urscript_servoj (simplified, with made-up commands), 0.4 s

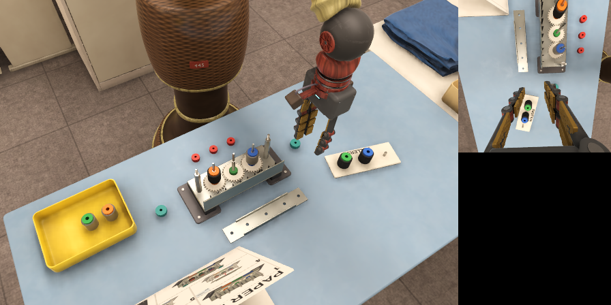R joints -21 27 27 77 -1 49 -92, 640 235 166, 0 -1 -100, -92 -40 1, 46. Torso joints 262. Base. Camera 1100 -4 817, -56 6 -82, 12 99 0
servoj([-0.3709, 0.4786, 0.4722, 1.3377, -0.0125, 0.8521, -1.6032])
rq_move(167)
set_torso([0.262])
set_base([0.000, 0.000, 0.0000])

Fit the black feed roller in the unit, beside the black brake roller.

servoj([-0.5061, 0.5714, 0.4535, 1.2524, -0.0028, 0.8606, -1.4746])
